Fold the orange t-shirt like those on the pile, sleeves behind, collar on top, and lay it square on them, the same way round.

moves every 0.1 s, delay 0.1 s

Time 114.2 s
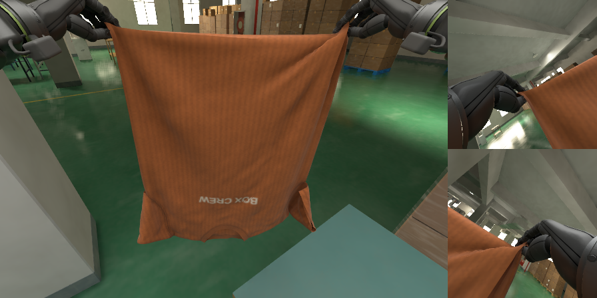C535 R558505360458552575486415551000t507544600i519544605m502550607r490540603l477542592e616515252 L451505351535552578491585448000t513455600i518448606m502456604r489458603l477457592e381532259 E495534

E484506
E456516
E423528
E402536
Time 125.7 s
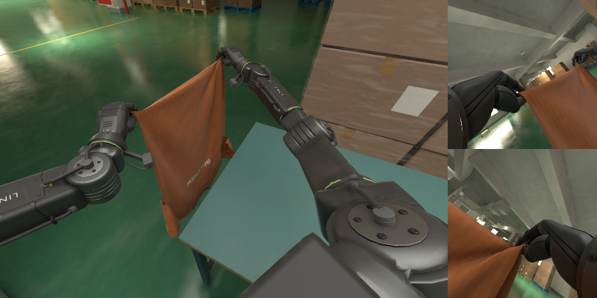C546 R496570443441546567477412540000t507544600i519544605m502550608r490540603l477542592e552576336 L446570350499556583515582445000t513455600i518448606m502456604r489458603l477457592e394556249 E465545

R499525497e497526501 L499526498e500527500
R500525497e497526501 L500526498e500527500
R500526498e496526501 L500526498e500528500
R500525498e496526501 L500526498e500527500
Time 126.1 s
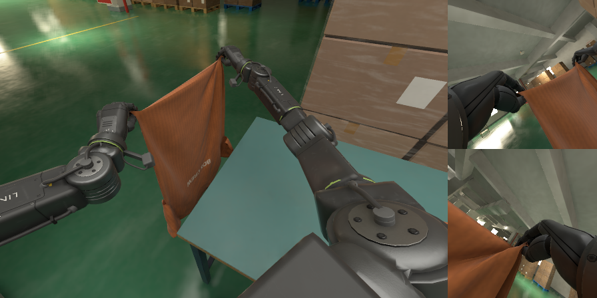C546 R496570443441546567477412540000t507544600i519544605m502550608r490540603l477542592e553576336 L446570350499556583515582445000t513455600i518448606m502456604r489458603l477457592e394556249 E465545

R500526498e496527501 L500527498e500528500
R500526497e497527501 L500527498e500529500
R500524497e497526501 L500525498e500527500
R500525497e497525501 L500525498e500527500
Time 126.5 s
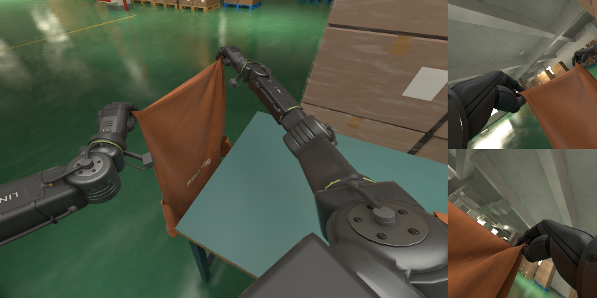C546 R496570443441546567477412540000t507544600i519544605m502550608r490540602l477542592e552576336 L446570350499556583515582445000t513455600i518448606m502456604r489458603l477457592e394556249 E465545

R500523498e496524501 L500524498e500525500
R500525498e496525501 L500525498e500526500
R500523498e497525501 L499524498e500525500
R500520497e499524501 L499521498e500524500
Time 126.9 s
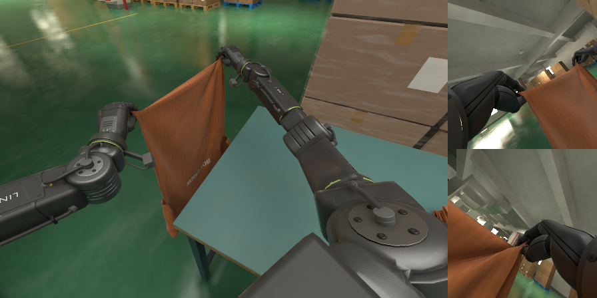C546 R496570443441546567477412540000t507544600i519544605m502551608r490540602l477542592e552576336 L446570350499556583515582445000t513455600i518448606m502456604r489458603l477457592e394556250 E465545

R500515497e499519502 L499516498e500519500
R500509498e498512501 L500510498
Re497504501
hold
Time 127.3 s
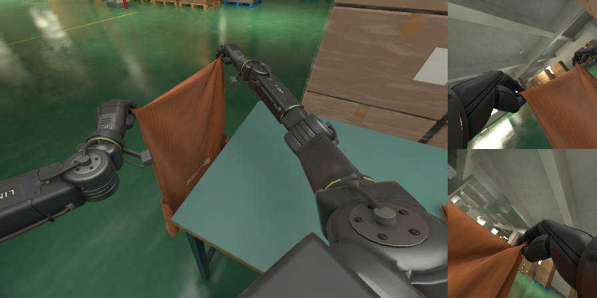C546 R496568443441546567477412540000t507544600i519544605m502550608r490540603l477542592e553576336 L446568350499556583515582445000t513455600i518448606m502456604r489458603l477457592e394556249 E465545

hold
R500499497
hold
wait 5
R504501496498499499500 L504502495499500499500
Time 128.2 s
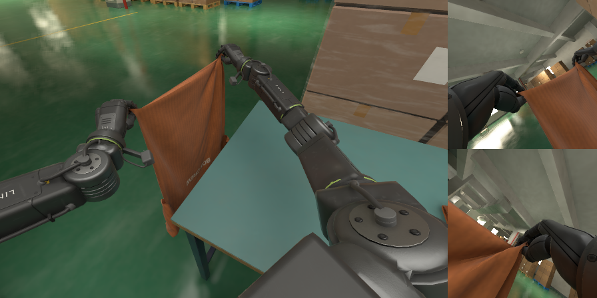C546 R496568443441546567477412540000t507544600i519544605m502551608r490540603l477542592e553576336 L446568350499556583515582445000t513455600i518448606m502456604r489458603l477457592e394556250 E465545

R509504493497498498500 L509505493497499499500
R517508490495497496500 L516509489495498498500
R522511487494496495500 L522512487493498498500
R525513486493496494500 L525514485492498497500e510502512
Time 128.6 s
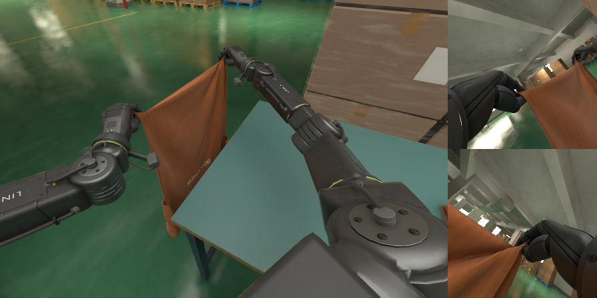C546 R500571441441550563473414543000t507544600i519544605m502550608r490540603l477542592e557575335 L449571348499559580517579442000t513455600i518448606m502456604r489458603l477457592e395557251 E465545

R525515485492495493500 L525515485492497497500e512501514
R525516485491495493500 L524516485492497497500
R524516485491495493500 L524517486492497498500
R524515486492495494500 L524517486491497498500
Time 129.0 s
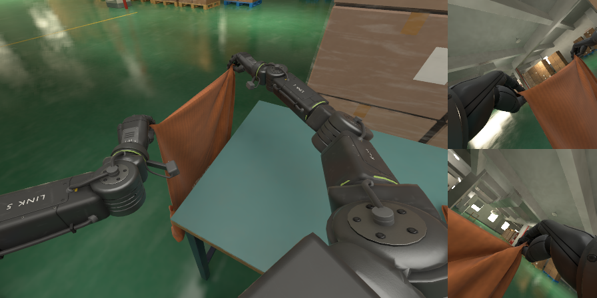C546 R508577437442560555464421549000t507544600i519544605m502550608r490540602l477542592e568572333 L458577343498567574522573435000t513455600i518448606m502457604r489458603l477457592e398558255 E465545

R524515486492495493500 L524516486491497497500
R523515487493495493500 L525516486491499497500e516499515
R522515487493495493500 L526516486491500497500
R522516487494495493500 L522516487490499497500e525437521
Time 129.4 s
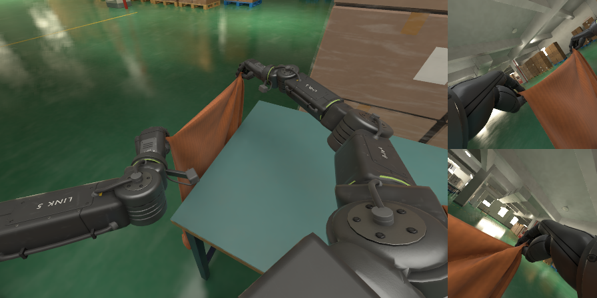C546 R516583432445569546455429554000t507544600i519544605m502550608r490540602l477542592e575569331 L466583339499574567525565428000t513455600i518448606m502457604r489458603l477457592e403560260 E465545

R523517486494495493500 L520518487489499497500e529432521
R523517486494496493500 L518517488489498498500e529441518
R523518486494496493500 L520518487488498497500e523478513
R521518486494496492500 L521518487488499497500e521492512
